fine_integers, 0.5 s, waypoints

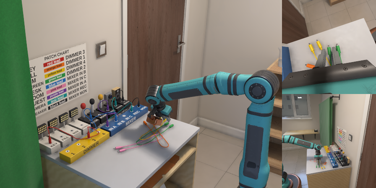R 603 95 45, 17 -52 -84, -95 -30 0, 20. Camera -710 1126 949, 76 -50 -41, -54 -84 2
60314,9533,4475,22047,-16136,6505,2049

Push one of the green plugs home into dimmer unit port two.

60419,9563,1920,22070,-16543,6035,1966
